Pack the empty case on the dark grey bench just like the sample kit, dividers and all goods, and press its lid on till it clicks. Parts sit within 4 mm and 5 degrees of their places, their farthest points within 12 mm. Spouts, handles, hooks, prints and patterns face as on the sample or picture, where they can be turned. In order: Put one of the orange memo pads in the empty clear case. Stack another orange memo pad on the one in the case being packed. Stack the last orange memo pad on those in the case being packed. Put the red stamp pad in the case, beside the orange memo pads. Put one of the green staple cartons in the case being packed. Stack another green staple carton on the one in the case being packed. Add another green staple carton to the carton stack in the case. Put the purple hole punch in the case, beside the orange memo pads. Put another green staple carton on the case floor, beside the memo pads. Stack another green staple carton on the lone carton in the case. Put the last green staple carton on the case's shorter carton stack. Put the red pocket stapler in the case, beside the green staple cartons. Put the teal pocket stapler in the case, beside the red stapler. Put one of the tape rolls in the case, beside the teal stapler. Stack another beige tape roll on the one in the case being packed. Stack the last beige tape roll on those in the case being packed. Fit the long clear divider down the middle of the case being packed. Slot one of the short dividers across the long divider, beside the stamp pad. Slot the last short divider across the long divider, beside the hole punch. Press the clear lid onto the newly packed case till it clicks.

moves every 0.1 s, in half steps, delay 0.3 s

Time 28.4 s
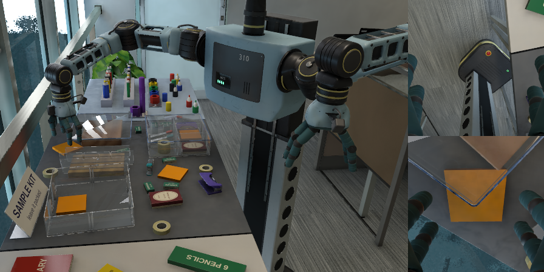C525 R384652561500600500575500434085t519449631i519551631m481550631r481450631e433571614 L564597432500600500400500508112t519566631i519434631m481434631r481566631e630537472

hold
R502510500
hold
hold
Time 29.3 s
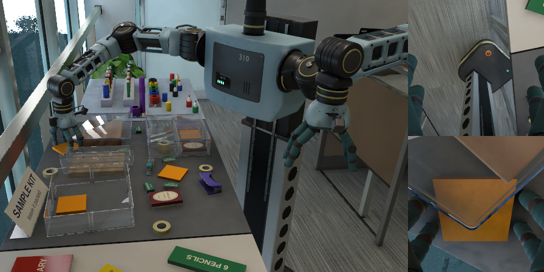C525 R384660561500600500576500435080t519453631i519549631m481548631r481452631e432573612 L564597432500600500400500508112t519566631i519434631m481434631r481566631e630537472

Rt500505500i500494500m500495500r500505500
Rt500501500i500498500m500498500r500502500
Rt500504500i500492500m500492500r500507500
Rt500508500i500487500m500486500r500513500
Rt500510500i500484500m500484500r500515500
hold
R498498496
R493498490r500514499e491494484
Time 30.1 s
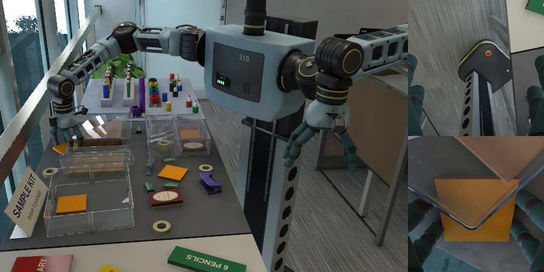C525 R384660561500600500576500435071t519458631i519545631m481545631r481457631e432573612 L564597432500600500400500508112t519566631i519434631m481434631r481566631e630537471

R483498477
R476498467
R472498461
R472496459
R478488467
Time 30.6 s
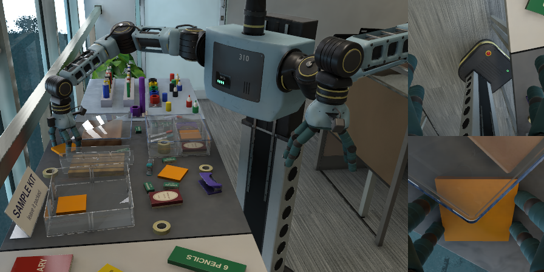C525 R382660558500600500576500435071t519458631i519545631m481544631r481457631e430572608 L564597433500600500400500508112t519566631i519434631m481434631r481566631e630537471

R485474479
R493448490
R498424496
R502412496500502500500
